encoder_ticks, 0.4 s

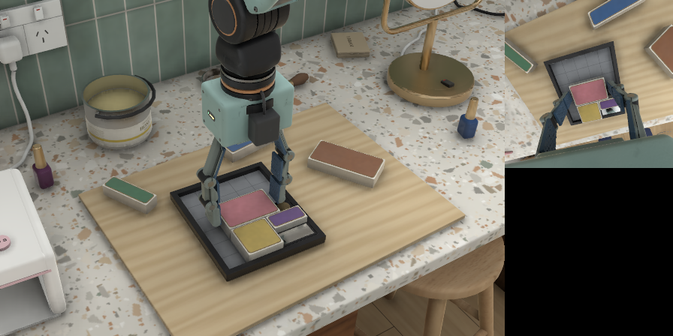R joints -26 42 -3 99 3 40 10, 498 212 47, 0 0 -100, 22 -98 0, 84. Torso joints 355. Camera -165 407 682, 73 -22 -64, -28 -96 2
1750,2524,2019,3171,2077,2500,2158,84,355

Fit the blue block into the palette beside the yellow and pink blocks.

1762,2513,2021,3146,2073,2535,2143,118,355
